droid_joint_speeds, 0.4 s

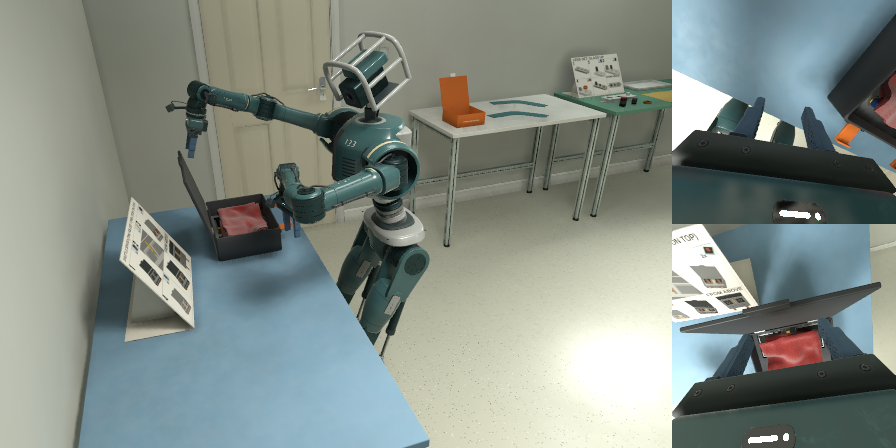R joints 105 36 -80 67 -94 98 -149, 605 -259 362, 29 1 -96, 0 -100 -1, 90. L joints 88 23 -94 120 86 -87 114, 326 33 132, 0 0 -100, 29 -96 0, 52. Torso joints 417. Base. Camera 657 1550 945, -27 -85 -46, -95 32 -3

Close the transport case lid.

[0.07, -0.36, -0.01, -0.57, -0.09, -0.12, -0.22, 0.13, -0.05, -0.50, -0.03, -0.09, -0.05, -0.01, -0.19, 0.48, 0.000, 0.000, 0.000, 0.000]
